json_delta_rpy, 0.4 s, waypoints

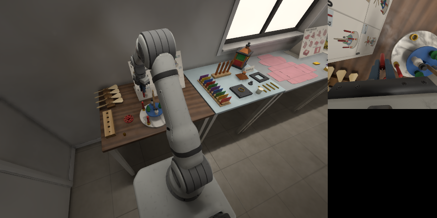R 659 28 137, 0 0 -100, -87 -50 -1, 13. Base. Camera -5 123 728, 59 -22 -78, -36 -93 0

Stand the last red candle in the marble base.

{"arm": {"position": {"x": -69.6, "y": -80.9, "z": -6.5}, "rotation": {"roll": -0.5, "pitch": 0.5, "yaw": -0.9}, "grip": 0.08}, "base": {"forward": 0.1, "left": 0.0, "turn_left": 0.0}}
